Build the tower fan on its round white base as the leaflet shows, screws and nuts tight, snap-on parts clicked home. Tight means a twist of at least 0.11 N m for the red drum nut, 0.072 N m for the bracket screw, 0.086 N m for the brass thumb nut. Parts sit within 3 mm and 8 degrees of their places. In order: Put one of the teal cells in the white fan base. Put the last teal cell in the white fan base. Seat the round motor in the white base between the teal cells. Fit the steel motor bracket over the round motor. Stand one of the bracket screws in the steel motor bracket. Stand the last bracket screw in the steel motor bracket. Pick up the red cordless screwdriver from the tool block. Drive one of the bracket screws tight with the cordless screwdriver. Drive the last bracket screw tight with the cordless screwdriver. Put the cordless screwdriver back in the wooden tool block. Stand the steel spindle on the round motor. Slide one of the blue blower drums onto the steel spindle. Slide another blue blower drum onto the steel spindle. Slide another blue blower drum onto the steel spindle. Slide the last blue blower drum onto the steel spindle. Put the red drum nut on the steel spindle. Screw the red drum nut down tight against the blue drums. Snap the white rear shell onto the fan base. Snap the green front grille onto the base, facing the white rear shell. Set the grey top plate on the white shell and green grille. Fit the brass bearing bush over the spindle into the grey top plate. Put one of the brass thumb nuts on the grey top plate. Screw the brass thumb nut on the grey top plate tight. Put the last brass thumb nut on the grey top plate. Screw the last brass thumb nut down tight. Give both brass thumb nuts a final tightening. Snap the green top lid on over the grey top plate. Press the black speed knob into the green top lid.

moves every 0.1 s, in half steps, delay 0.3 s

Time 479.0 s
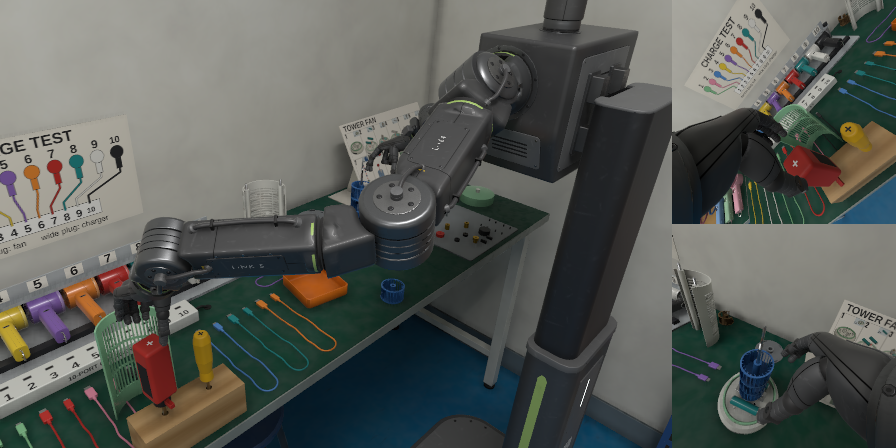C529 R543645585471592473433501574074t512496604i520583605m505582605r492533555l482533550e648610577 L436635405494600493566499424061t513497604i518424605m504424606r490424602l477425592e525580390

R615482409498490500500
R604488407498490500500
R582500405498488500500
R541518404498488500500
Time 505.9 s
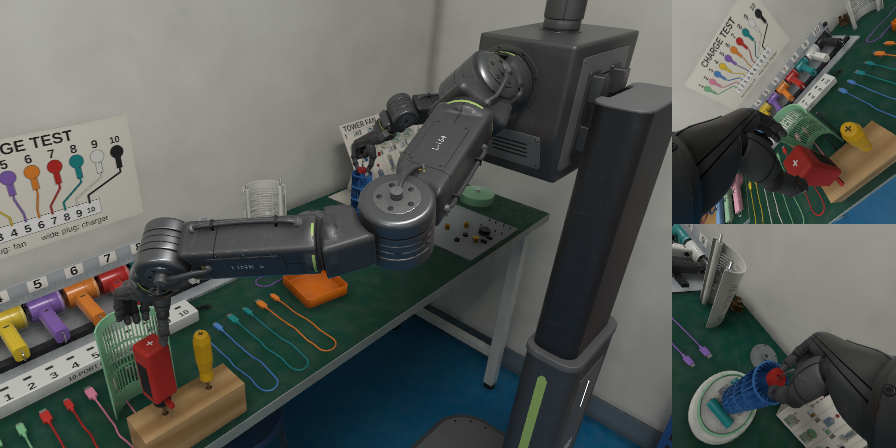C529 R528641584499600500417499556013t513522604i513557606m505538553r491535548l482535544e623594588 L436635405494600493566499424061t513497604i518424605m504424606r490424602l477425592e525580390

Rt492507500i507493500m500500502r500500501
Rt500509500i500491499
Rt508512499i495489497r500499501l500499501
Rt510512499i493488497
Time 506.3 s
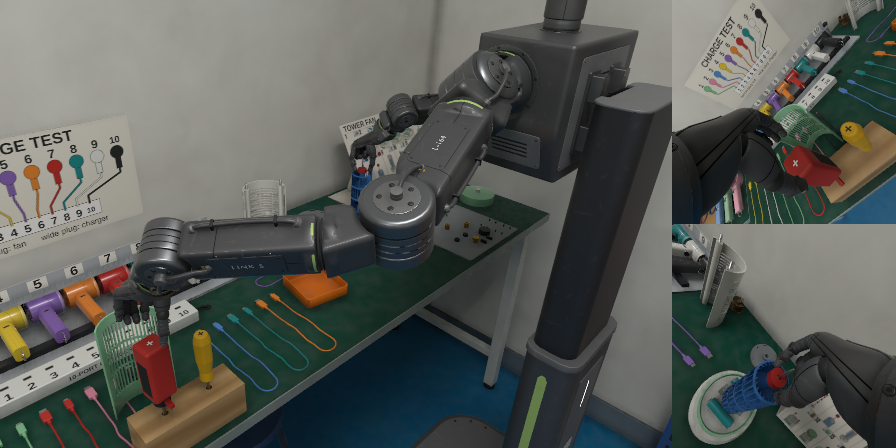C529 R528642584499600500417499556013t501522605i525556606m505538556r491535550l482534546e623594588 L436635405494600493566499424061t513497604i518424605m504424606r490424602l477425592e525580390

Rt510506499i494491497
hold
Rt510506498i494491496
Rt511508498i494491496m500500501
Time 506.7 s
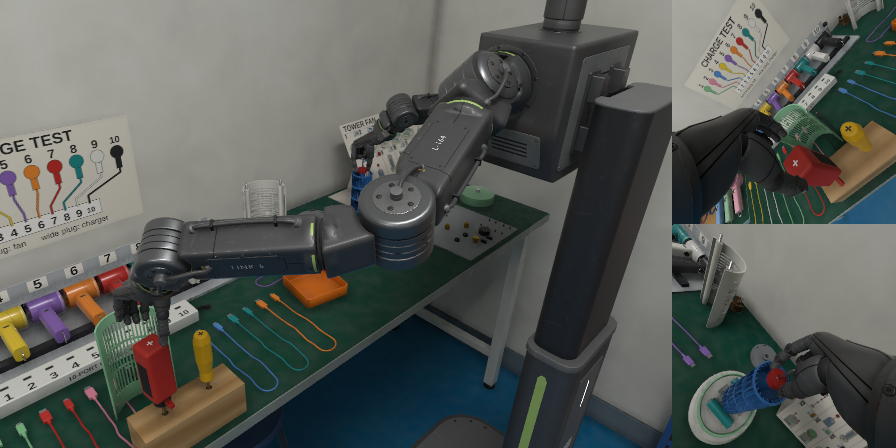C529 R528642584499600500417499556002t501530605i526550606m505538557r491535551l482534547e623594588 L436635405494600493566499424061t513497604i518424605m504424606r490424602l477425592e525580390

Rt511509497i494491496
Rt511510497i494491496r500500501
Rt510511496i494490496
Rt509512496
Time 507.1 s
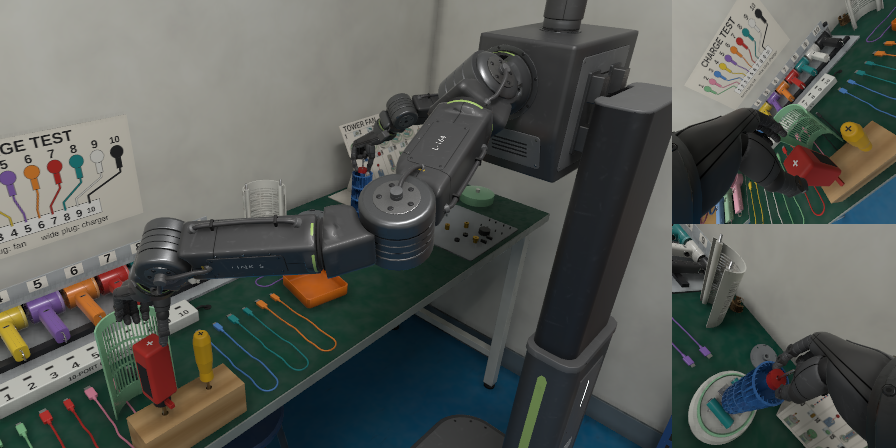C529 R528642584499600500417499556007t504526605i522552606m505538557r491534551l482533547e623594588 L436635405494600493566499424061t513497604i518424605m504424606r490424602l477425592e525580390

Ri498488497
Rt502499500i499502500
Rt501495500i499505500
Rt499495500
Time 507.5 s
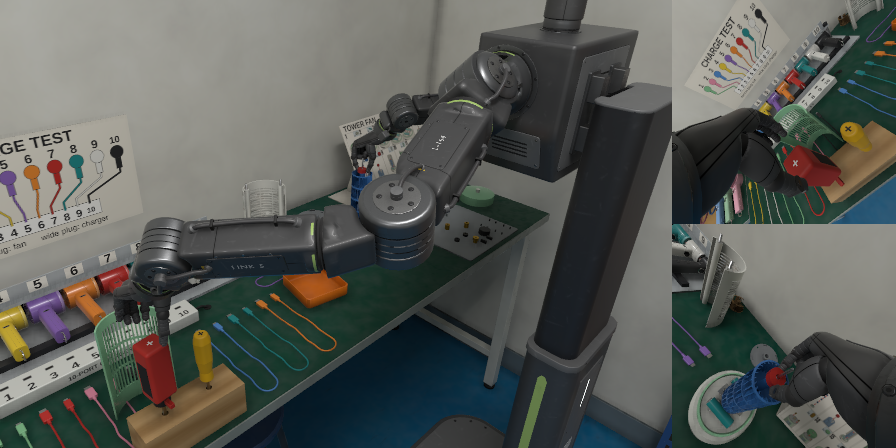C529 R528642584499600500417499556010t512523605i514555605m505538558r491534552l482533547e623594588 L436635405494600493566499424061t513497604i518424605m504424606r490424602l477425592e525580390

Rt495497500i505502500
Rt488501500i510499500
Rt485506500i514495500
Rt489508500i511493500
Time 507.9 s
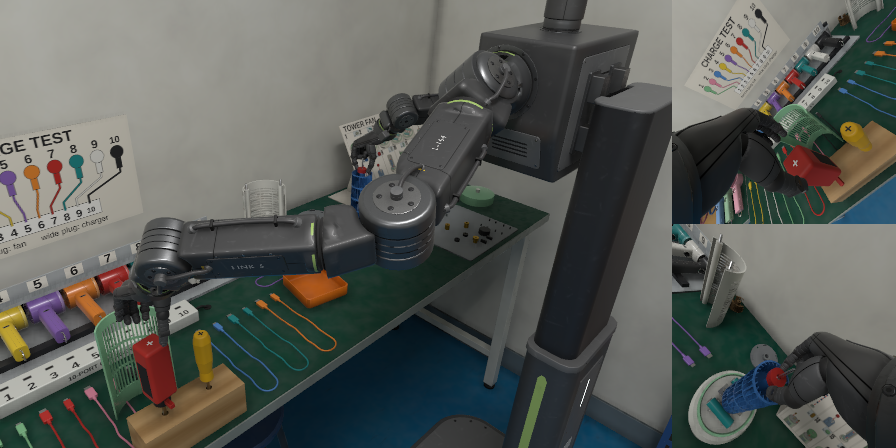C529 R528642584499600500417499556016t514520605i512559606m505538558r491534552l482533547e623594588 L436635405494600493566499424061t513497604i518424605m504424606r490424602l477425592e525580390

Rt497509499i504492499
Rt505511499i496489498
Rt509512499i493488497
Rt510507500i494491498
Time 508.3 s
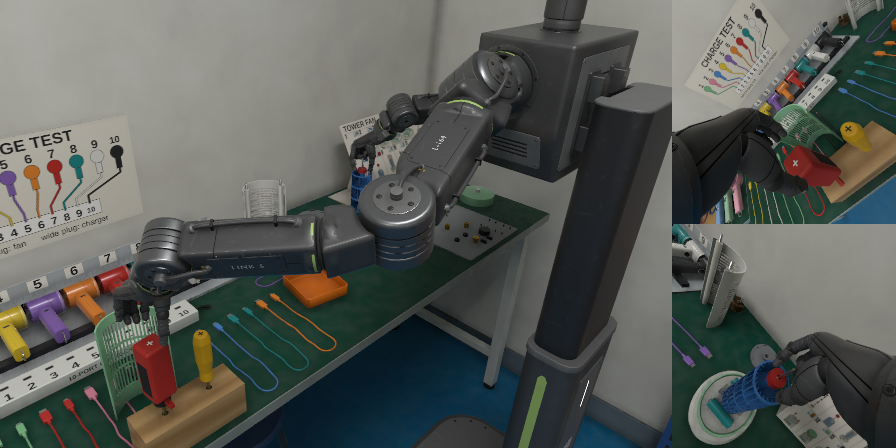C529 R528642584499600500417499556013t501522605i525557606m505538558r491534552l482533547e623594588 L436635405494600493566499424061t513497604i518424605m504424606r490424602l477425592e525580390

hold
Rt510507499i494491497
Rt510507498i494491496
Rt510508497i493491496
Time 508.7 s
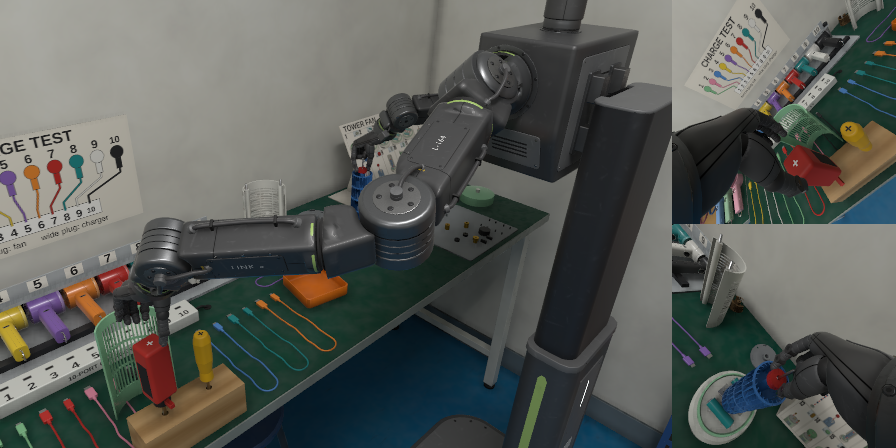C529 R528641584499600500417499556003t501529605i525550606m505538558r491534552l482533547e623594588 L436635405494600493566499424061t513497604i518424605m504424606r490424602l477425592e525580390

Rt511509497i494490496
Rt511510496i494490496
Rt510512496
Ri498489496
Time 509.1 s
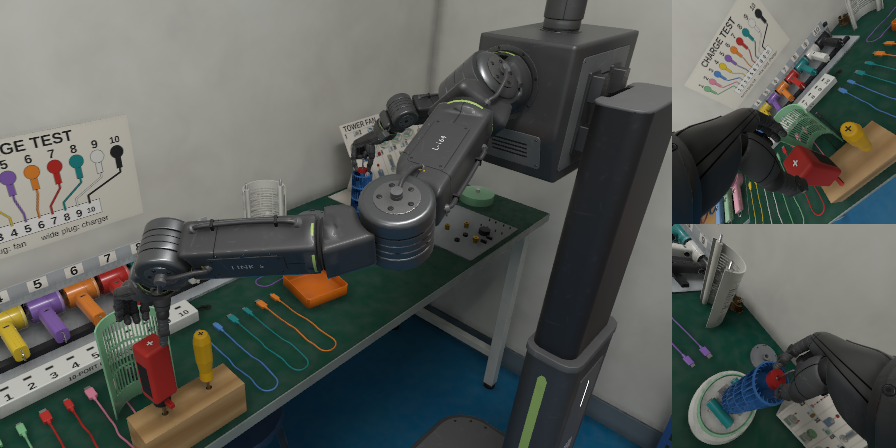C529 R528641584499600500417499556007t505526605i521553606m505538558r491534552l482533547e623594588 L436635405494600493566499424061t513497604i518424605m504424606r490424602l477425592e525580390

Rt503500500i498501500
Rt501497500i498504500
Rt501495500i499504500
Rt498497500i502503500
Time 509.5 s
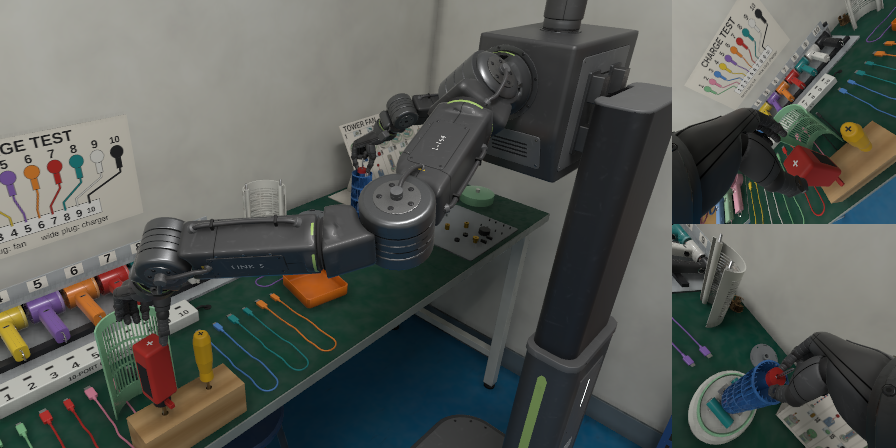C529 R528642584499600500417499556010t513523605i514555606m505538558r491534552l482533547e623594588 L436635405494600493566499424061t513497604i518424605m504424606r490424602l477425592e525580390

Rt491499500i508500500
R504500500t486504500i513496500
Rt486507500i513493500
Rt493508499i507493499
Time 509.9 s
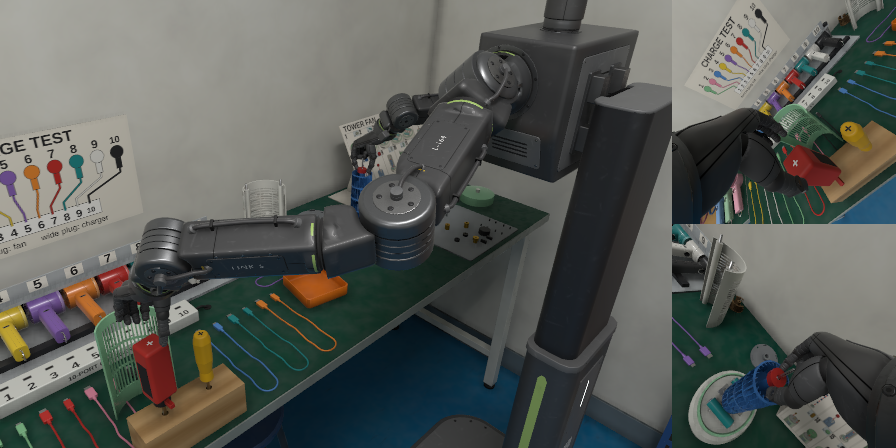C529 R528642584499600500417499556017t514519605i513559606m505538558r491534552l482533547e623594588 L436635405494600493566499424061t513497604i518424605m504424606r490424602l477425592e525580390

Rt502510499i499491498
Rt508512499i493489497
Rt509511499i493488497
Rt509506500i494491498
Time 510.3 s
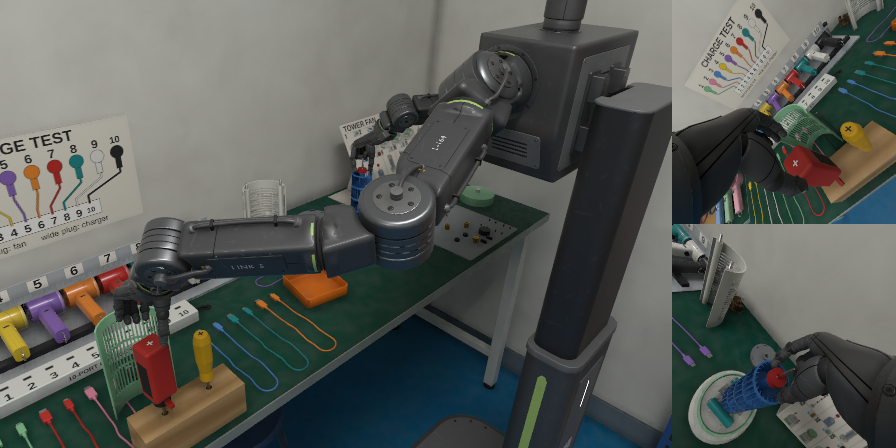C529 R528642584499600500417499556008t498525605i528553606m505538558r491534552l482533547e623594588 L436635405494600493566499424061t513497604i518424605m504424606r490424602l477425592e525580390

Rt510506499
Rt511506498i494491496
Ri494491496
Rt511509497i494491496
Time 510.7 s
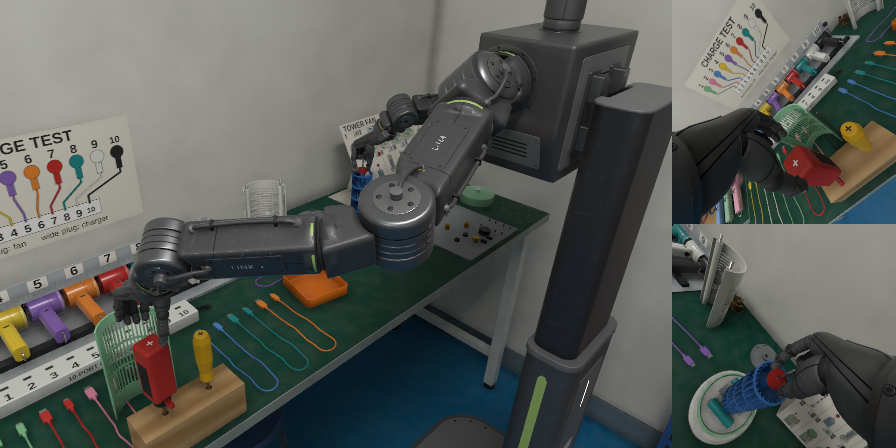C529 R528642584499600500417499556002t501529605i525550606m505538558r491534552l482533547e623594588 L436635405494600493566499424061t513497604i518424605m504424606r490424602l477425592e525580390

Rt511510497i494490496
Ri494489496
Rt509512496
Ri499488497
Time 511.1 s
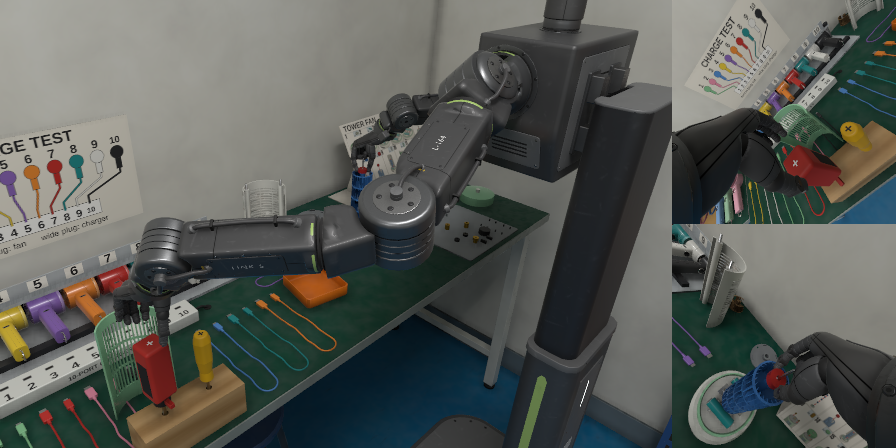C529 R528642584499600500417499556008t506525605i520553606m505538558r491534552l482533547e623594588 L436635405494600493566499424061t513497604i518424605m504424606r490424602l477425592e525580390

Rt502498499i499503500
Rt500495500i499505500
Rt498496500i500504500
Rt493498500i506502500
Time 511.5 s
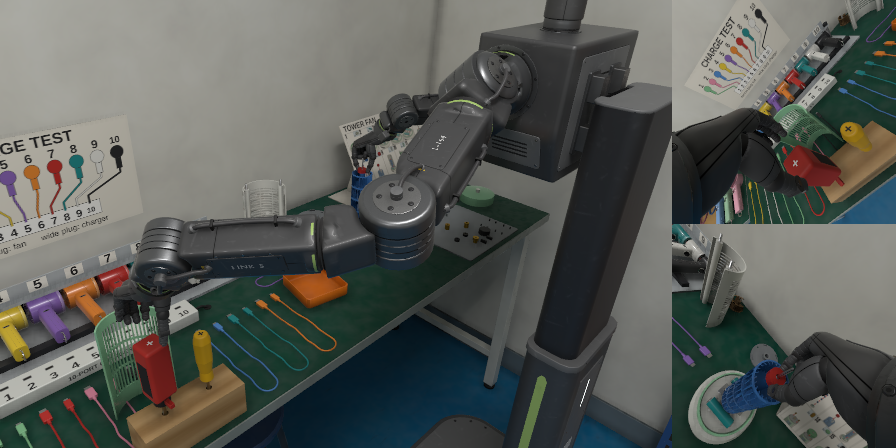C529 R528642584499600500417499556010t514523605i513555606m505538558r491534552l482533547e623594588 L436635405494600493566499424061t513497604i518424605m504424606r490424602l477425592e525580390

Rt487502500i511498500
Rt486506500i514494500
Rt490508500i509493500
Rt498509500i502492499
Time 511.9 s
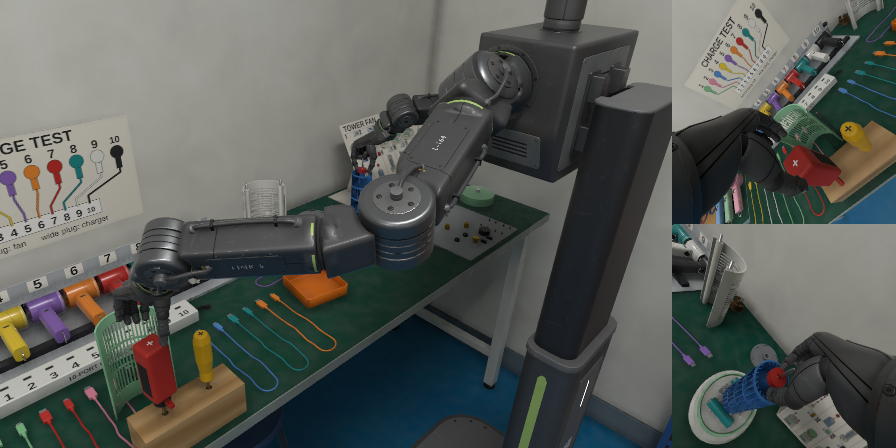C529 R528642584499600500417499556017t512519605i514559606m505538558r491534552l482533547e623594588 L436635405494600493566499424061t513497604i518424605m504424606r490424602l477425592e525580390

Rt506511499i495489497
Rt510512498i493488496
Rt510507499i494491497
Rt510506499
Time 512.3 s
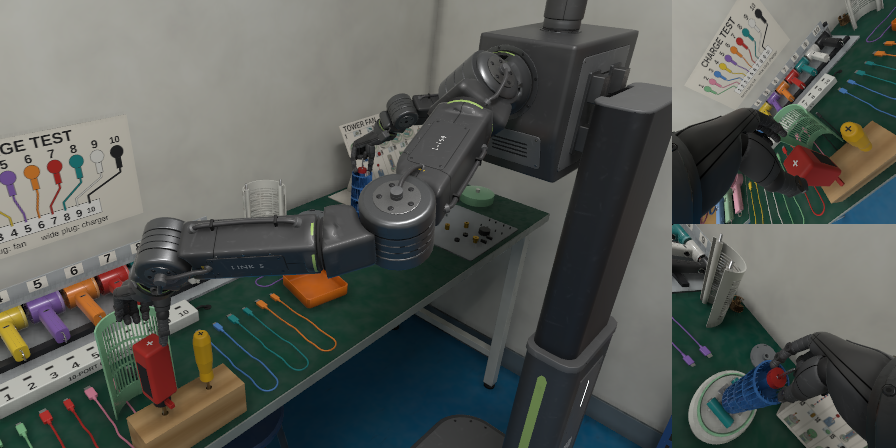C529 R528642584499600500417499556006t498526605i527552606m505538558r491534552l482533547e623594588 L436635405494600493566499424061t513497604i518424605m504424606r490424602l477425592e525580390

Rt510506499i494491497
Rt510507498
Rt511508497i494491496
Rt511510497i494490496
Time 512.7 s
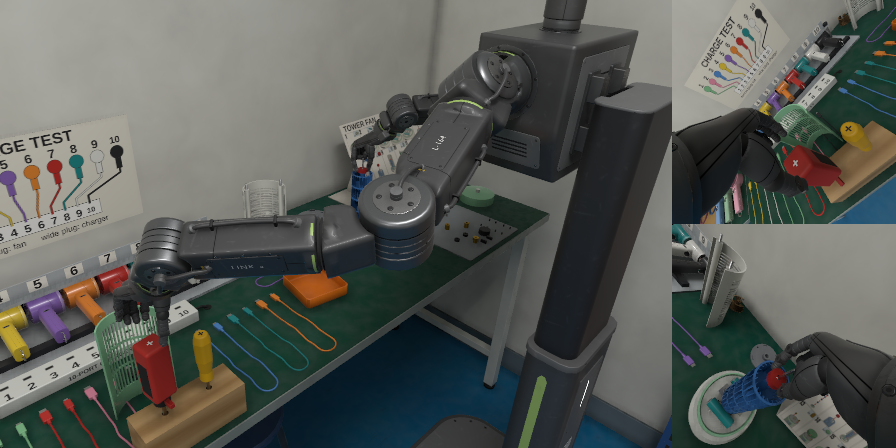C529 R528642584499600500417499556004t502528605i524551606m505538558r491534552l482533547e623594588 L436635405494600493566499424061t513497604i518424605m504424606r490424602l477425592e525580390

Ri494490496
Rt509512496
Ri498489497
Rt503499499i498501500
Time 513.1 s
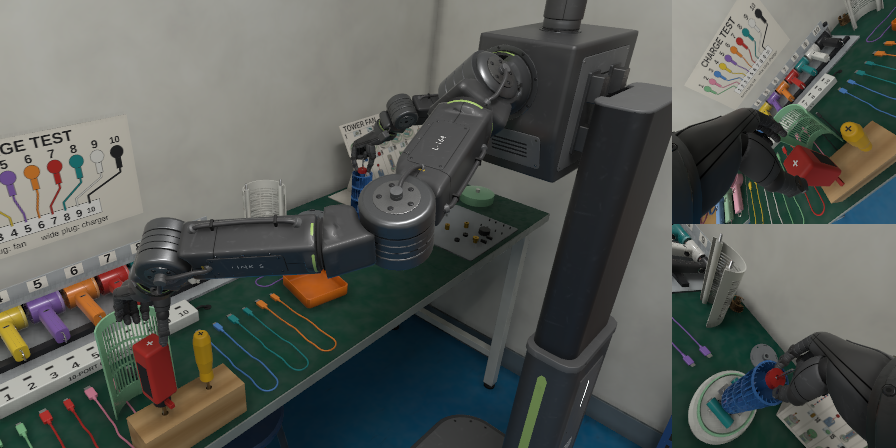C529 R528642584499600500417499556009t508524605i519554606m505538558r491534552l482533547e623594588 L436635405494600493566499424061t513497604i518424605m504424606r490424602l477425592e525580390

Rt501496500i498504500
Rt500495500i499505500
Rt496497500i504503500
Rt490500500i510500500
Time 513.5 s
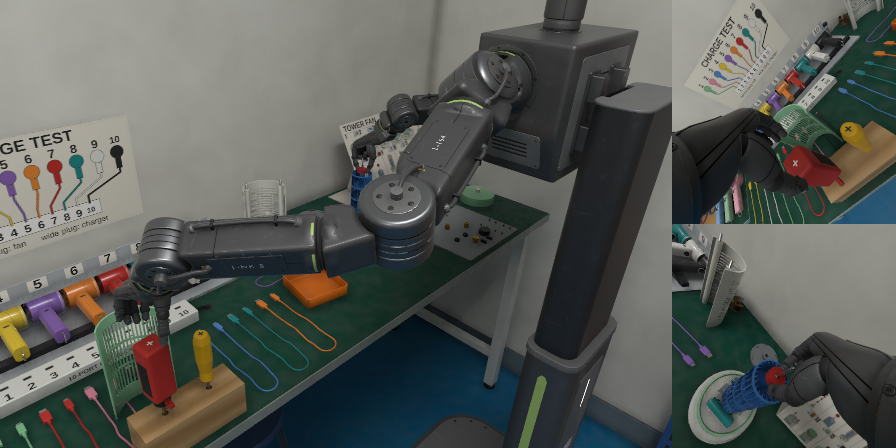C529 R528642584499600500417499556011t514523605i513555606m505538558r491534552l482533547e623594588 L436635405494600493566499424061t513497604i518424605m504424606r490424602l477425592e525580390

Rt486505500i514495500
Rt487507500i512493500
Rt495508500i505492499
Rt503510499i497490498
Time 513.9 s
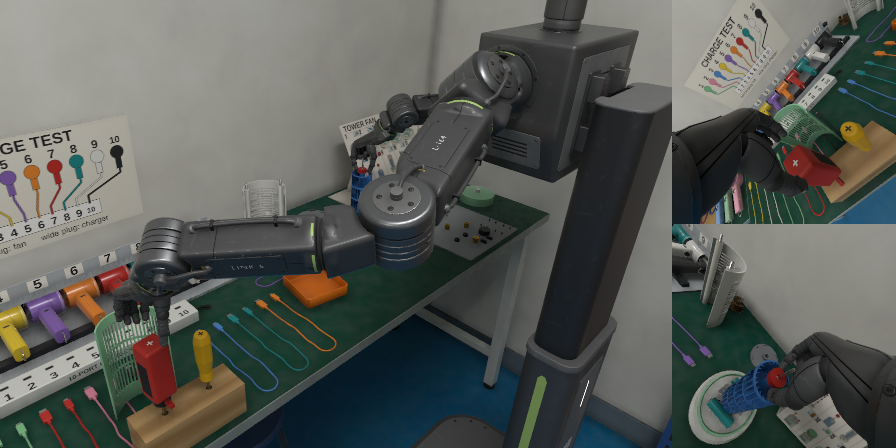C529 R528642584499600500417499556017t510519605i517559606m505538558r491534552l482533547e623594588 L436635405494600493566499424061t513497604i518424605m504424606r490424602l477425592e525580390

Rt509512499i493488497
Rt510508499
Ri494491497
Rt509507499
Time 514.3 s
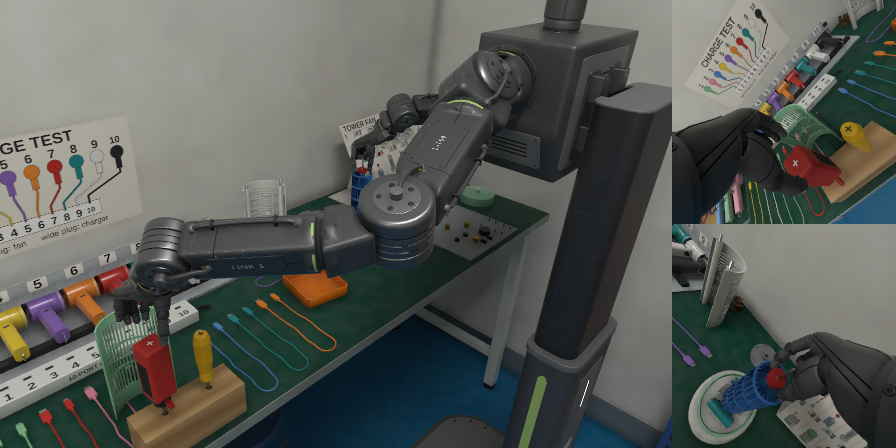C529 R528642584499600500417499556004t500528605i527551605m505538558r491534552l482533547e623594588 L436635405494600493566499424061t513497604i518424605m504424606r490424602l477425592e525580390

Rt510507498i494491496
Rt511508497i494491496
Rt511509497i493491496
Rt511510497i494490496
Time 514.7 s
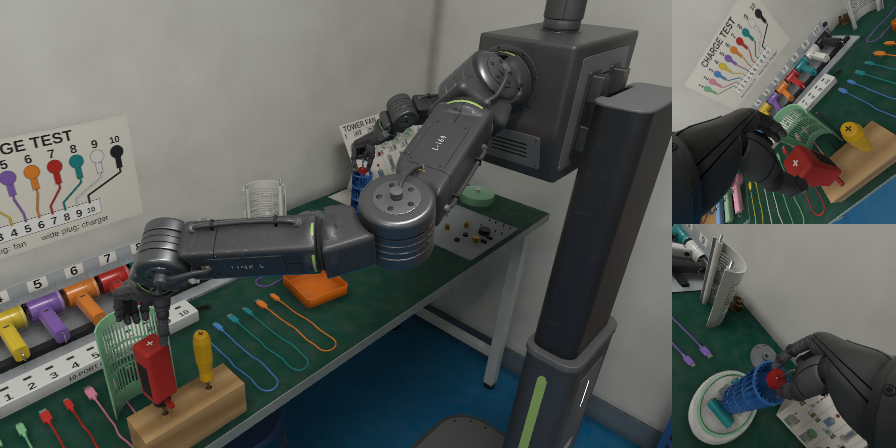C529 R528642584499600500417499556004t503528605i524551606m505538558r491534552l482533547e623594588 L436635405494600493566499424061t513497604i518424605m504424606r490424602l477425592e525580390

Ri495489496
Rt508512496
Rt503500499i497500500
Rt502497499i499503500
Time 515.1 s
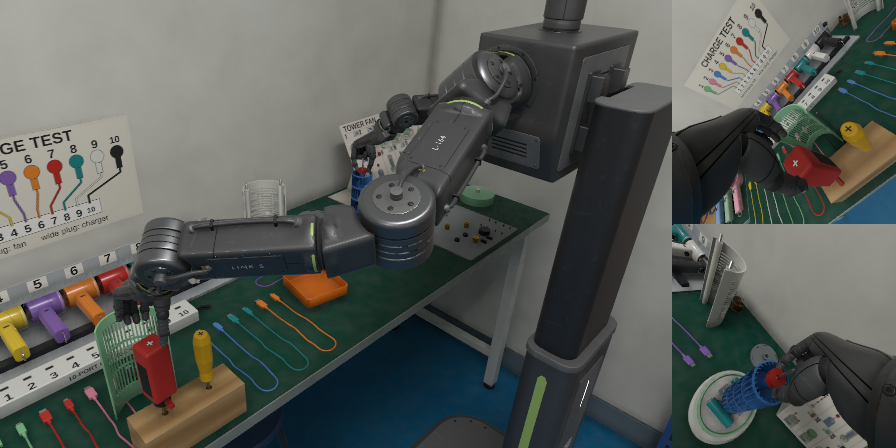C529 R528642584499600500417499556010t509524605i517554606m505538558r491534552l482533547e623594588 L436635405494600493566499424061t513497604i518424605m504424606r490424602l477425592e525580390

Rt501496500i499505500
Rt498497500i501504500
Rt492499500i507501500
Rt486503500i512497500
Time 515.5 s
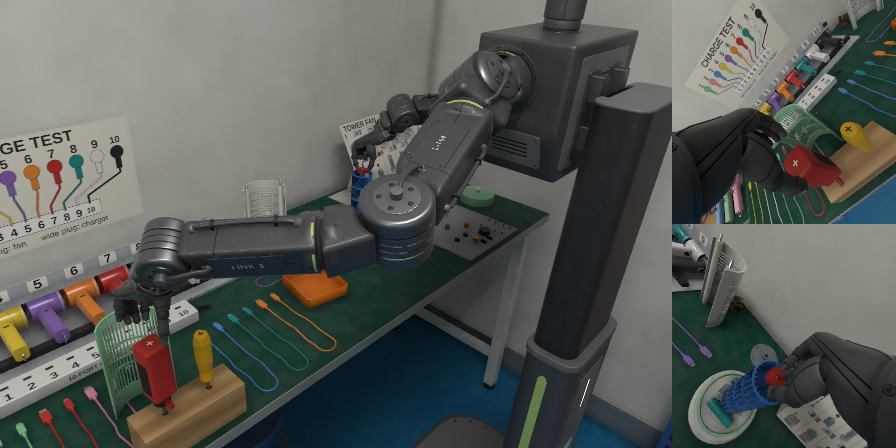C529 R528642584499600500417499556013t514522604i513556606m505538558r491534552l482533547e623594588 L436635405494600493566499424061t513497604i518424606m504424606r490424602l477425592e525580390

Rt486506500i513493500
Rt492508500i508493500
Rt500510500i500491499
Rt507512499i494489497
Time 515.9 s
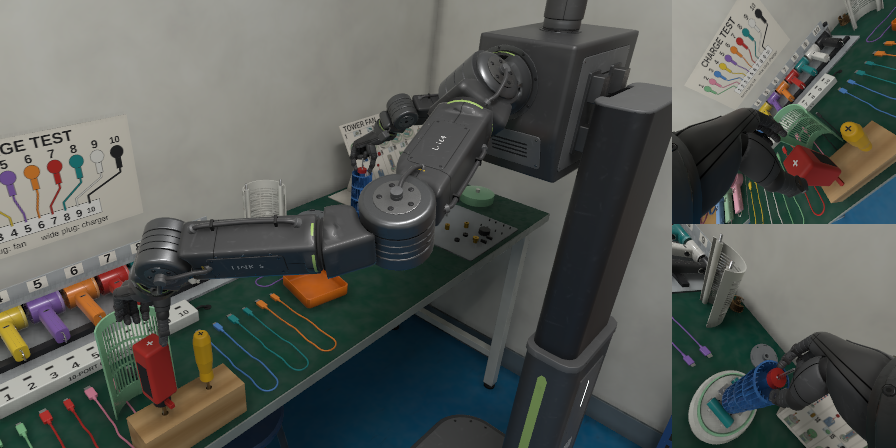C529 R528642584499600500417499556017t509519604i517559606m505538558r491534552l482533547e623594588 L436635405494600493566499424061t513497604i518424606m504424606r490424602l477425592e525580390

Rt509512498i493488496
Rt510506499i495491497
Rt510506499i495491497
Rt510506499i494491497
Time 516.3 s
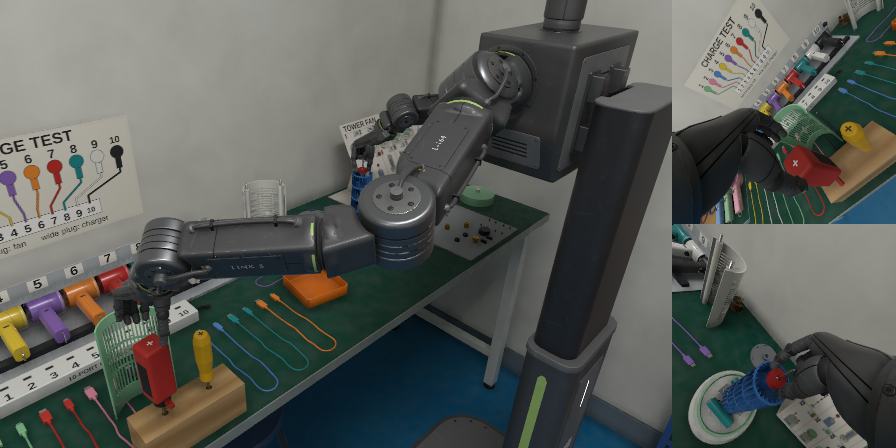C529 R528642584499600500417499556003t500529605i526551606m505538558r491534552l482533547e623594588 L436635405494600493566499424061t513497604i518424605m504424606r490424602l477425592e525580390

Rt510507498
Rt511508497i494491496
Rt511510497i494490496
Rt511511497i494490496
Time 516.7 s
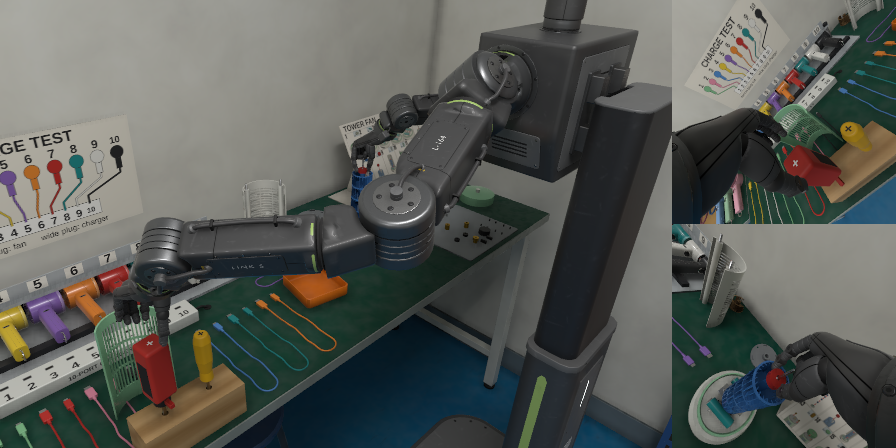C529 R528642584499600500417499556005t503527605i523552606m505538558r491534552l482533547e623594588 L436635405494600493566499424061t513497604i518424605m504424606r490424602l477425592e525580390

hold
Rt507513496
Rt502498499i498502500
Rt501495499i498505500
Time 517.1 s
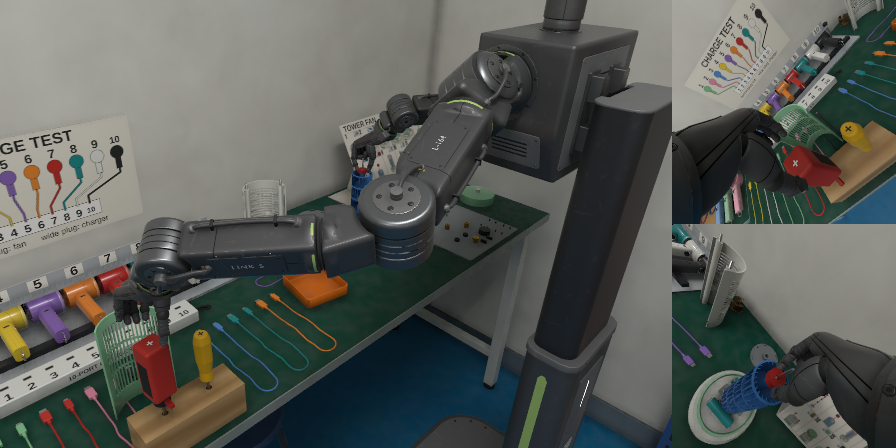C529 R528642584499600500417499556010t510524605i516554606m505538558r491534552l482533547e623594588 L436635405494600493566499424061t513497604i518424605m504424606r490424602l477425592e525580390

Rt500495500
Rt495497500i504502500
Rt489501500i511499500
Rt485506500i514495500
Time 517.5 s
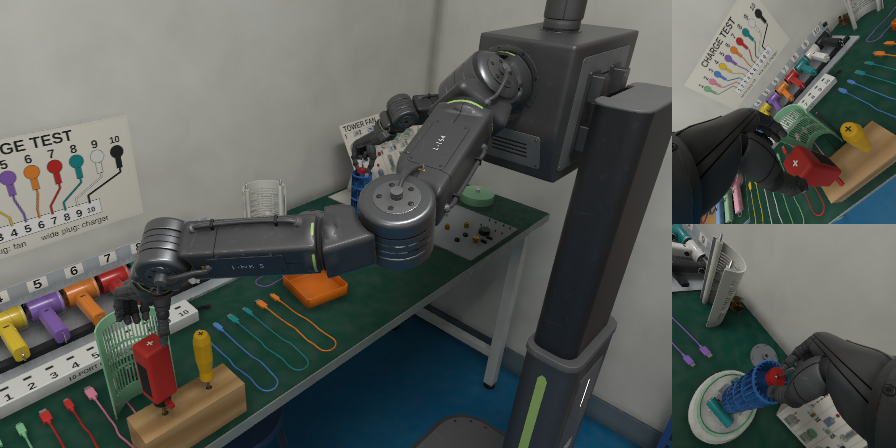C529 R528642584499600500417499556014t514521604i513557606m505538558r491534552l482533547e623594588 L436635405494600493566499424061t513497604i518424605m504424606r490424602l477425592e525580390

Rt489508500i511493500
Rt496509500i503492499
Rt505511499i497490498
Rt509512499i493488497
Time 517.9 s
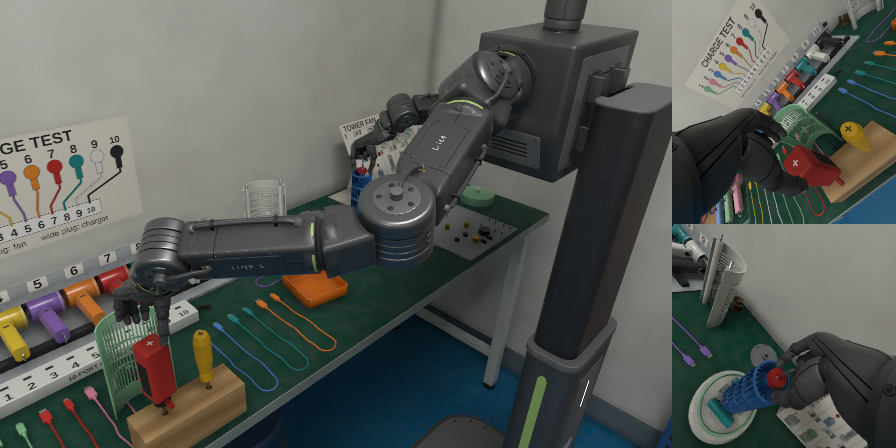C529 R528642584499600500417499556015t504520605i523558606m505538558r491534552l482533547e623594588 L436635405494600493566499424061t513497604i518424605m504424606r490424602l477425592e525580390

Rt510507499i494491497
hold
Rt510506499i495491497
Rt510507498i494491496
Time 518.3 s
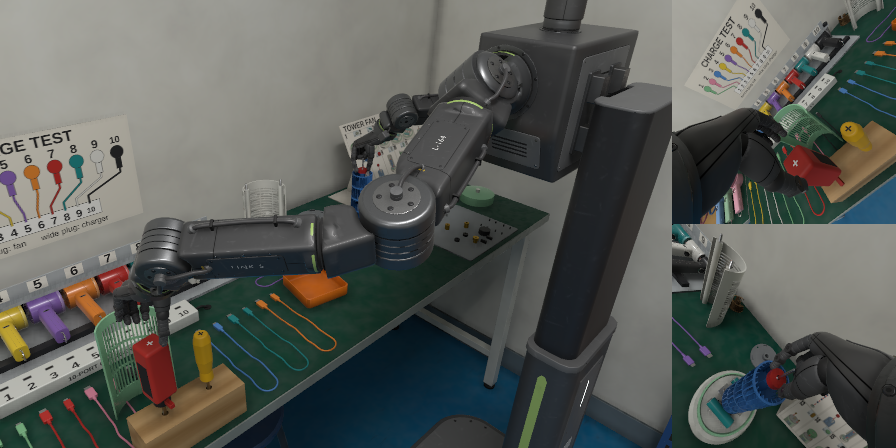C529 R528642584499600500417499556002t501529605i526551606m505538558r491534552l482533547e623594588 L436635405494600493566499424061t513497604i518424605m504424606r490424602l477425592e525580390

Rt510508497i493491496
Rt511509497
Rt511511497i495490497
Ri496489497
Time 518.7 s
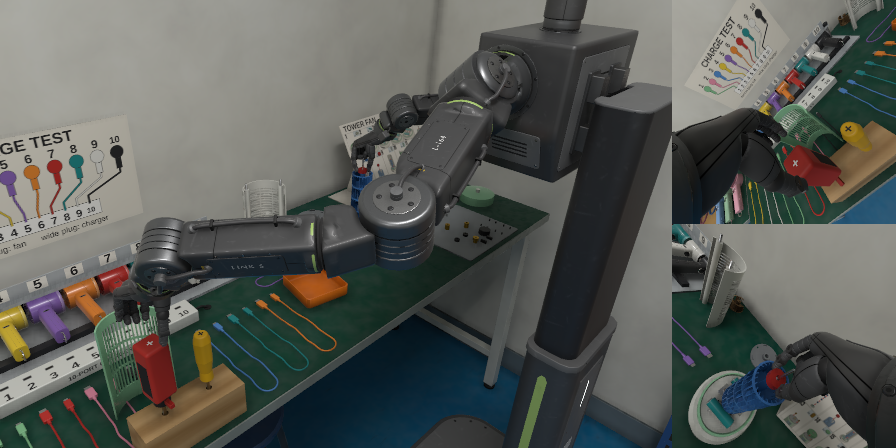C529 R528642584499600500417499556006t504527605i523552606m505538558r491534552l482533547e623594588 L436635405494600493566499424061t513497604i518424605m504424606r490424602l477425592e525580390

Rt508512496
Rt503499500i497500500
Rt501496500i498503500
Rt501495500i499504500
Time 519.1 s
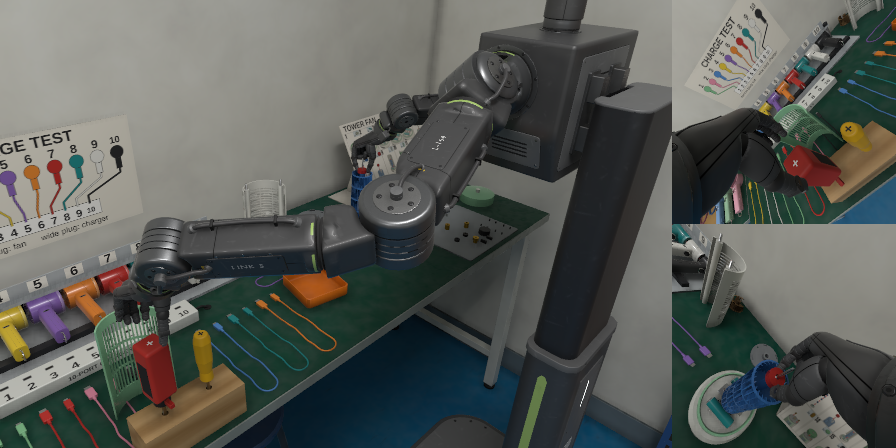C529 R528642584499600500417499556010t510524605i516555606m505538558r491534552l482533547e623594588 L436635405494600493566499424061t513497604i518424605m504424606r490424602l477425592e525580390

Rt497497499i502503499
Rt491500499i508501499
Rt486504500i513497500
Rt486507500i513494500
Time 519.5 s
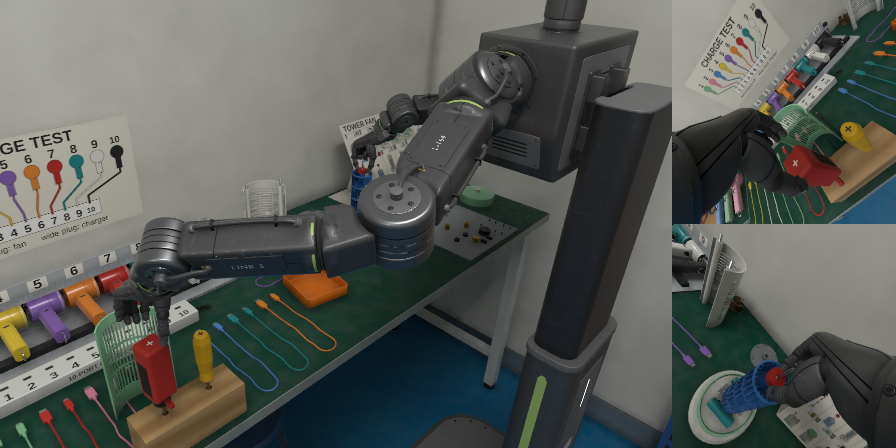C529 R528642584499600500417499556015t514520605i512558606m505538558r491534552l482533547e623594588 L436635405494600493566499424061t513497604i518424605m504424606r490424602l477425592e525580390

Rt493508500i507492500
Rt502510500i499490499
Rt509512499i494488497
Rt509511498i493488496
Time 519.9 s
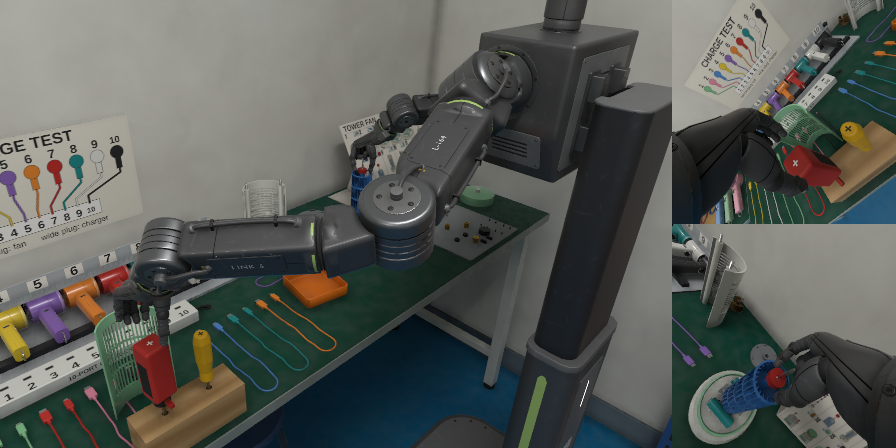C529 R528642584499600500417499556014t503521605i523557606m505538558r491534552l482533547e623594588 L436635405494600493566499424061t513497604i518424605m504424606r490424602l477425592e525580390

Rt510506499i494491497
hold
Rt510506499i493492497
Rt510508498i493491496
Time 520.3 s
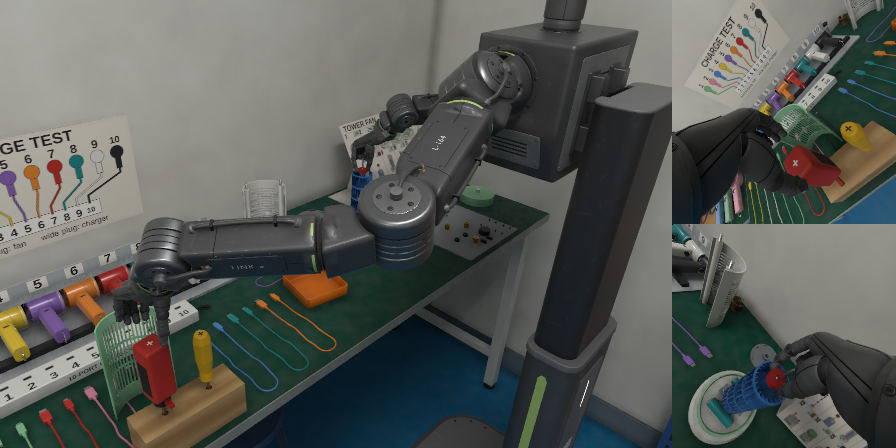C529 R528642584499600500417499556002t501530605i526550606m505538558r491534552l482533547e623594588 L436635405494600493566499424061t513497604i518424605m504424606r490424602l477425592e525580390

Rt511509497i493491496
Rt511510497i495490496
Rt510511496i496489496
Rt508512496
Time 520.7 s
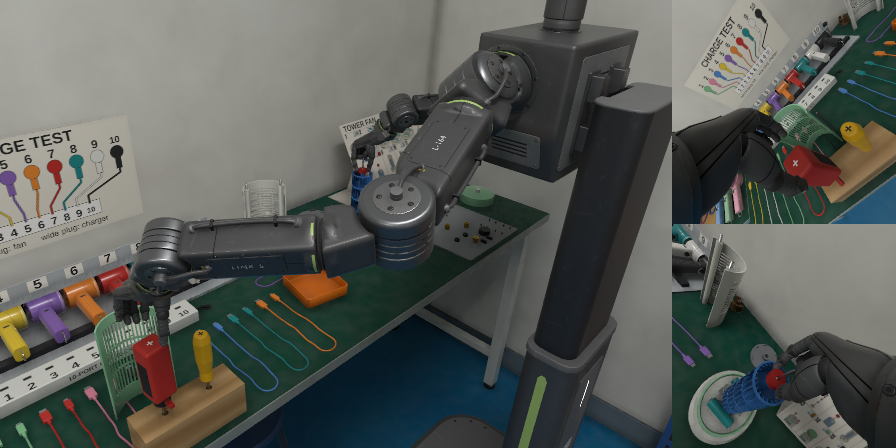C529 R528642584499600500417499556007t504526605i521553606m505538558r491534552l482533547e623594588 L436635405494600493566499424061t513497604i518424605m504424606r490424602l477425592e525580390

Rt507513496i499488497
Rt502498500i498503500
Rt501495500i498505500
Rt499495500i500504500
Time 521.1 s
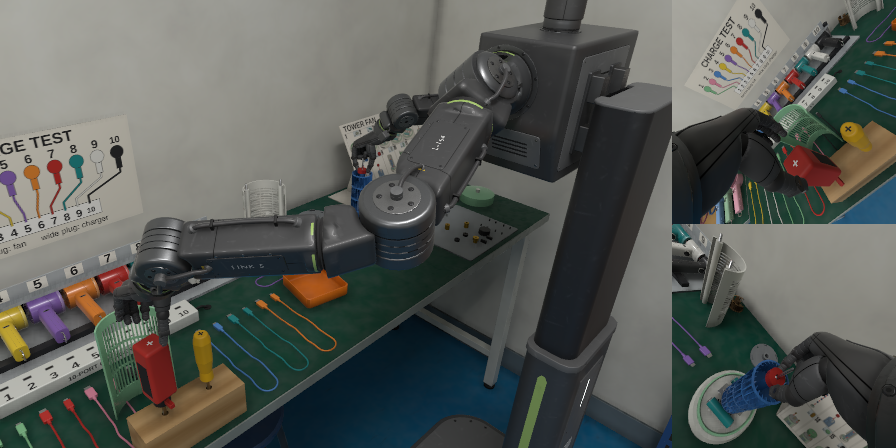C529 R528642584499600500417499556010t512524605i514555606m505538558r491534552l482533547e623594588 L436635405494600493566499424061t513497604i518424605m504424606r490424602l477425592e525580390

Rt494498500i506502500
R502500500t488502500i512498500
Rt485506500i514494500
Rt489508500i509493500
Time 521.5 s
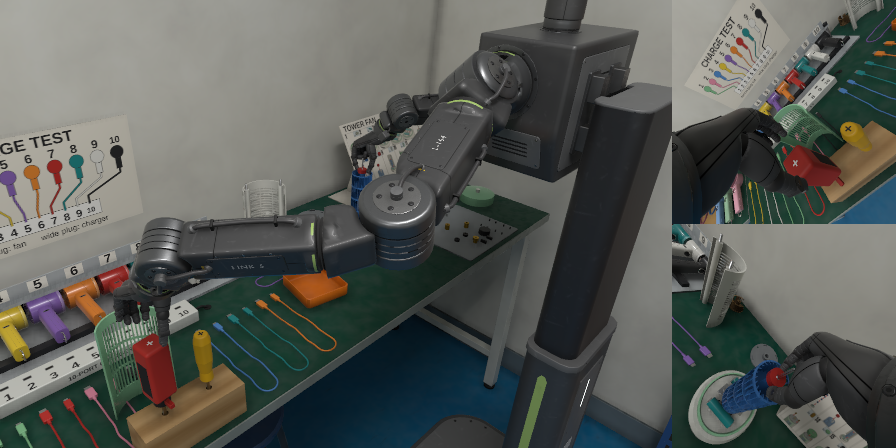C529 R528642584499600500417499556016t514520605i512559606m505538558r491534552l482533547e623594588 L436635405494600493566499424061t513497604i518424605m504424606r490424602l477425592e525580390

Rt498509500i502492499
Rt506511499i495489497
Rt510512498i493488496
Rt510507499i494491497
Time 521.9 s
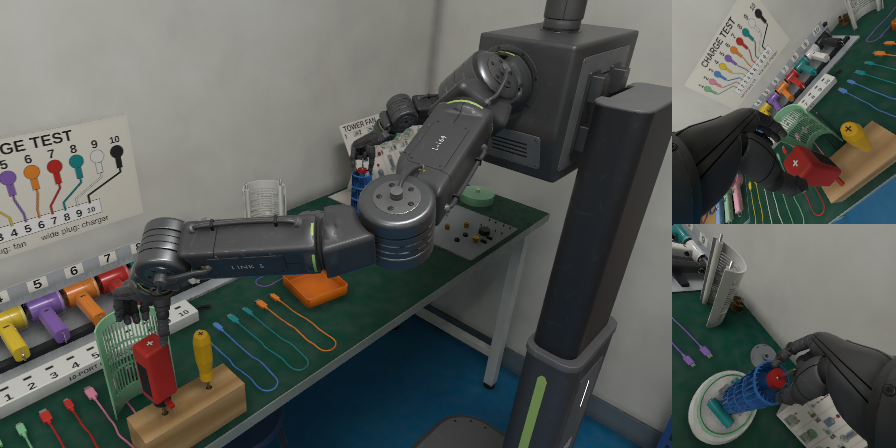C529 R528642584499600500417499556010t499523605i527554606m505538558r491534552l482533547e623594588 L436635405494600493566499424061t513497604i518424605m504424606r490424602l477425592e525580390

Rt510506499
Rt510507499i494492497
Rt511508498i494492497
Ri494491496
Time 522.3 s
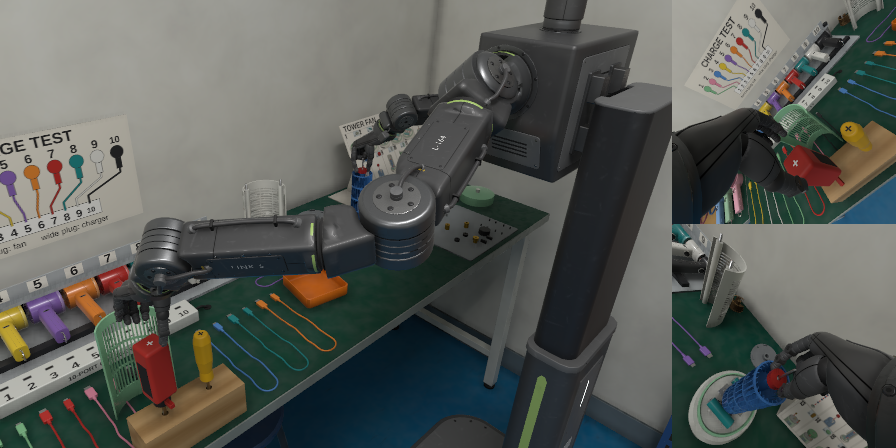C529 R528642584499600500417499556003t501529605i525550605m505538558r491534552l482533547e623594588 L436635405494600493566499424061t513497604i518424605m504424606r490424602l477425592e525580390

Rt511510497i494490496
Rt510511496i494490496
Rt510512496
hold
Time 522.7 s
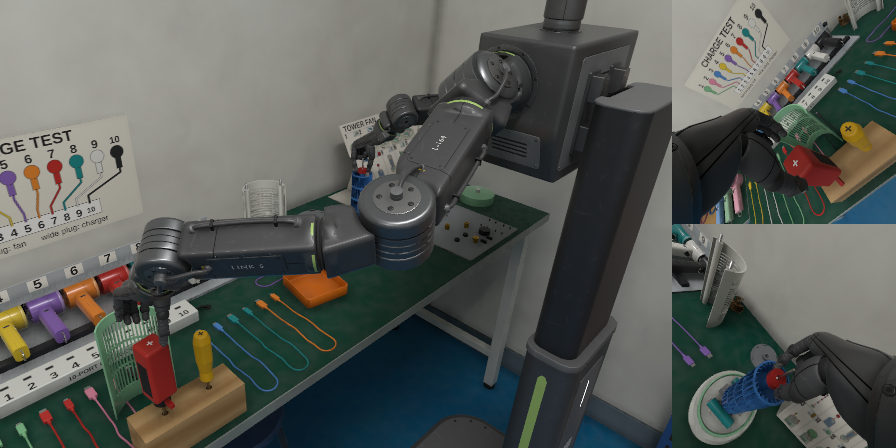C529 R528642584499600500417499556008t505525605i521553606m505538558r491534552l482533547e623594588 L436635405494600493566499424061t513497604i518424605m504424606r490424602l477425592e525580390

Rt503499499i498501500
Rt501496499i498504500
Rt501496500i499505500
Rt496497500i503503500
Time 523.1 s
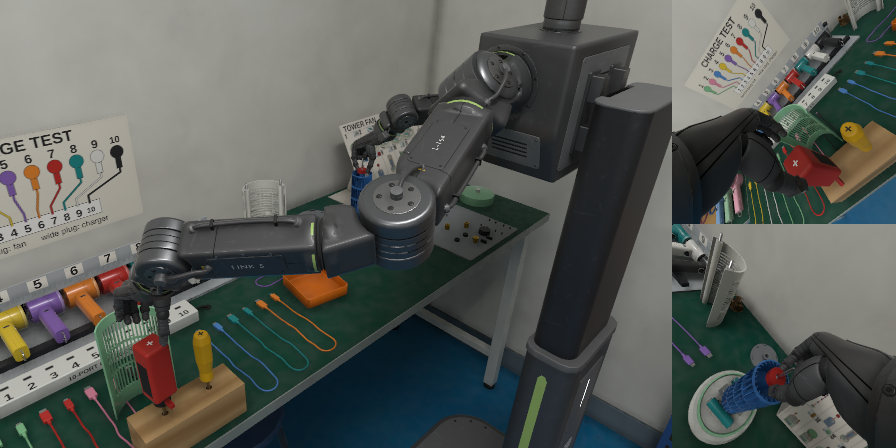C529 R528642584499600500417499556010t513524605i514555606m505538558r491534552l482533547e623594588 L436635405494600493566499424061t513497604i518424605m504424606r490424602l477425592e525580390

Rt490500500i510500500
Rt485505500i513495500
Rt487507500i512493500
Rt495508500i505492500
